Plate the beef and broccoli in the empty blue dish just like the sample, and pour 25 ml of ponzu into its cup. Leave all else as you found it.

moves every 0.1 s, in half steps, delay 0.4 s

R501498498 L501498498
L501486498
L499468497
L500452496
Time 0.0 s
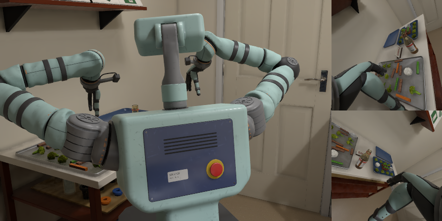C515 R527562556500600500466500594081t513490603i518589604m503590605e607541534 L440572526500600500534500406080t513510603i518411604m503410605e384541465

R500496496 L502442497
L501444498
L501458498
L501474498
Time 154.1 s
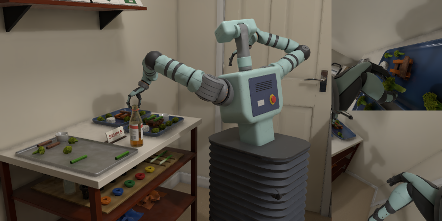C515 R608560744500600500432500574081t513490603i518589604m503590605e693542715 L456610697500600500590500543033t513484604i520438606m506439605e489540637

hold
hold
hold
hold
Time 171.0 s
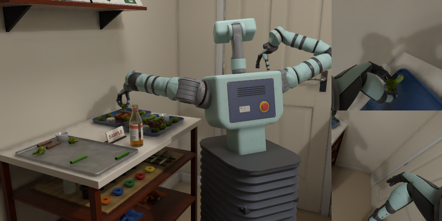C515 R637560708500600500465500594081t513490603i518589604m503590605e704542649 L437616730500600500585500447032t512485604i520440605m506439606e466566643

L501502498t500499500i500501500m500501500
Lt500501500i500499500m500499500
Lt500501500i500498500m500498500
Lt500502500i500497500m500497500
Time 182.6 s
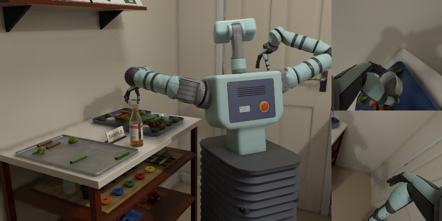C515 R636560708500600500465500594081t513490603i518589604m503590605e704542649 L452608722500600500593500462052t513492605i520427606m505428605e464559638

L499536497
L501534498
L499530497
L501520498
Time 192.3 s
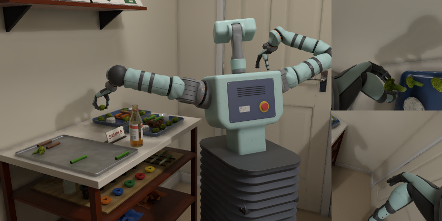C515 R636560708500600500465500594081t513490603i518589604m503590605e704542649 L416604677496598520597499524032t512485605i520440605m505440605e451551597

L525512590
L514524556
L507530524
L500518504t501495499i500503500
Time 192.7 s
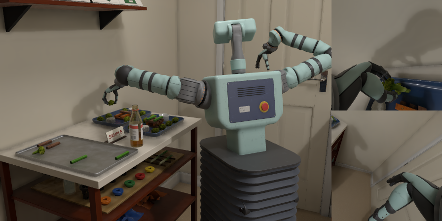C515 R636560708500600500465500594081t513490603i518589604m503590605e704542649 L424604704496598520597499523032t512485605i520440605m505440605e456555623

L497504496
hold
hold
hold
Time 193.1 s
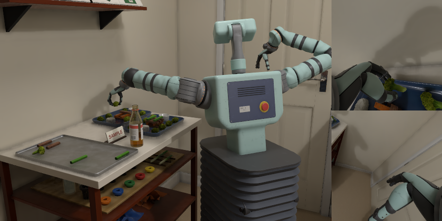C515 R637560708500600500465500594081t513490603i518589604m503590605e704542649 L427609716496598520597499523032t512485605i520440605m505440605e462560637

hold
hold
hold
L499498497
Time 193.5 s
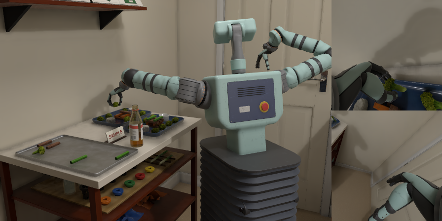C515 R636560708500600500465500594081t513490603i518589604m503590605e704542649 L427610715496598521597500523032t513484604i520440606m505440605e462561637

hold
hold
L500496496
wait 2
L501496498
hold
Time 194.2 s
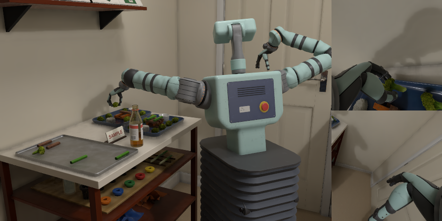C515 R636560708500600500465500594081t513490603i518589604m503590605e704542649 L427610715496598521597500523032t513484604i520440606m505440605e462561637

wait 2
L501508498
L501520498
L500530496
L500536496
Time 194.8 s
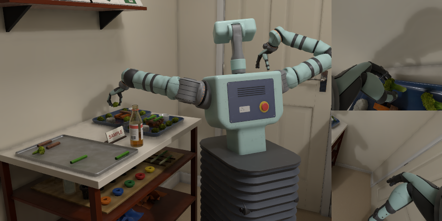C515 R636560708500600500465500594081t513490603i518589604m503590605e704542649 L427610715496598521597500523032t513484604i520440606m505440605e462561637

L501536498
L501530498
L501520498
L502512497t501496500
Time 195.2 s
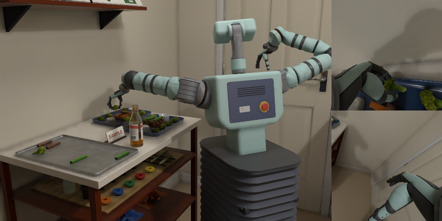C515 R636560708500600500465500594081t513490603i518589604m503590605e704542649 L426615715496598521597500523032t513484604i520440606m505440605e462563637

Lt500499500i500501500m500501500
Lt500501500i500499500m500499500
Lt500501500i500498500m500498500
Lt500501500i500498500m500498500
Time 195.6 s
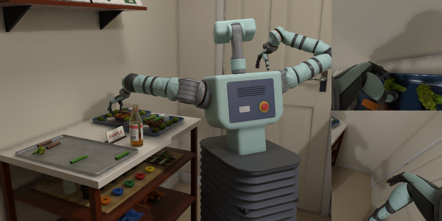C515 R636560708500600500465500594081t513490603i518589604m503590605e704542649 L427622715496598521597500523032t513485604i520440606m505440605e462566638

Lt500501500
Lt500502500i500498500m500498500
L503498499i500496500m500496500
Lt500501500
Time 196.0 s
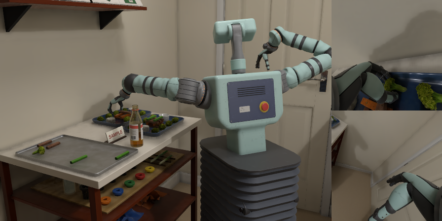C515 R636560708500600500465500594081t513490603i518589604m503590605e704542649 L427622715496598521597500523035t513486605i520438606m505439606e462567638

Lt500499500i500498500
L502496497t500499500
hold
L501496498
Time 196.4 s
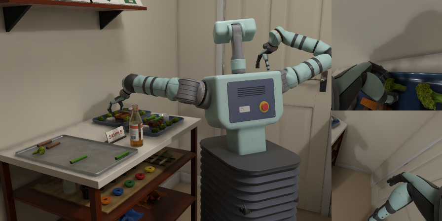C515 R636560708500600500465500594081t513490603i518589604m503590605e704542649 L427622715496598521597500523040t512488605i520435606m505435606e462567638

L501492498
L501472498
L499450493
L490430469500498500500e489458475
L480422441497494501500t500502500i500498500m500498500e480452454
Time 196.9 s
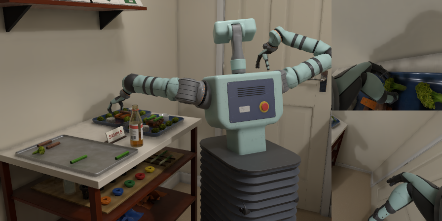C515 R636560708500600500465500594081t513490603i518589604m503590605e704542649 L427622715496598521597500523040t513487605i520434606m505434606e462567638

L469440412496486500500t500508500i500492500m500492500
L458468390495478497500t500513500i500487500m500487500
L453488382493474496500t500517500i500484500m500484500
L454498381493472496500t500517498i499487499m500484499
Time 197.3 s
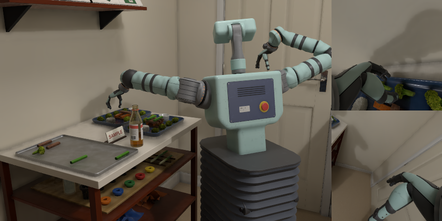C515 R636560708500600500465500594081t513490603i518589604m503590605e704542649 L425610711495598521597500524040t513487605i520434606m505434606e461561634

L454498381493472496500i499491498
L454498381493472496500
L455498379493470496500i500496499
L455498379493470496500
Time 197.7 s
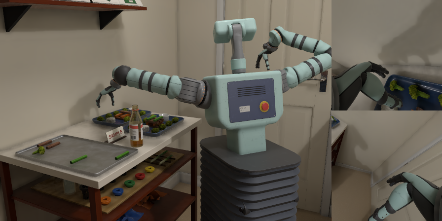C515 R636560707500600500465500594081t513490603i518589604m503590605e704542649 L416605688493598516592500540072t512502605i520417606m505419606e454554618

L454498381493472496500
L454498381493472496500
L454498381496472495500
L456498382496472495500
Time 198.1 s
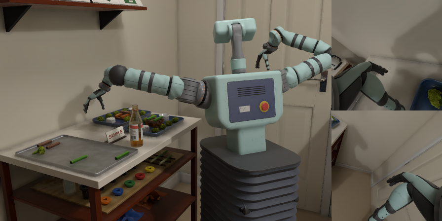C515 R636560708500600500465500594081t513490603i518589604m503590605e704542649 L406605661493599510581499559080t512510603i519413605m505411605e452552601

L456496382494472494500
L456496382496474495500
L456498382496474495500
L457498384496474495500
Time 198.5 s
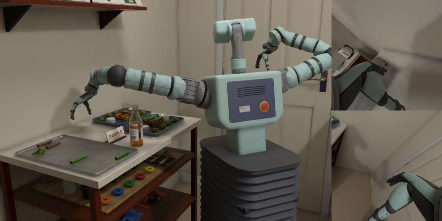C515 R636560708500600500465500594081t513490603i518589604m503590605e704542649 L395605634495600506566499575080t512511603i520411604m505411605e452550588

L461500393497480498500
L467508408498488499500
L478516437498494499500
L489520466
